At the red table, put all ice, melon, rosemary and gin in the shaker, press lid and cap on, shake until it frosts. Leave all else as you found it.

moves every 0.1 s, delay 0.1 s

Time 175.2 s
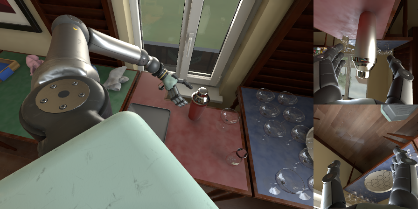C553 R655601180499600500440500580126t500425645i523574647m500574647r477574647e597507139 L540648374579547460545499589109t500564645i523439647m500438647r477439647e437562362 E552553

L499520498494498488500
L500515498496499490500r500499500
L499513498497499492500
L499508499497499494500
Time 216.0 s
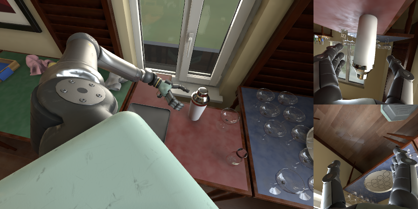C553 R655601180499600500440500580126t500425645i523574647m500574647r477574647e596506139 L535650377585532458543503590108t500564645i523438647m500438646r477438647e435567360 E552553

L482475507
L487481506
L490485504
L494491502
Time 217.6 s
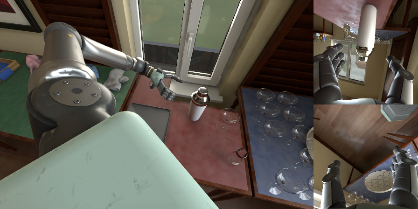C553 R655601180499600500440500580126t500425645i523574647m500574647r477574647e597506139 L527639381585532458543503590108t500564645i523438647m500438646r477438647e428561358 E552553

hold
hold
hold
hold
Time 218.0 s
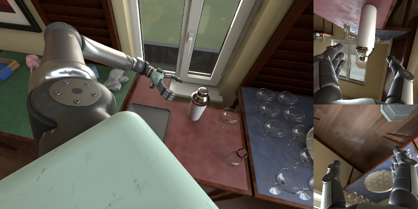C553 R655601180499600500440500580126t500425645i523574647m500574647r477574647e597506139 L527639381585532458543503590108t500564645i523438647m500438646r477438647e428561358 E552553

done
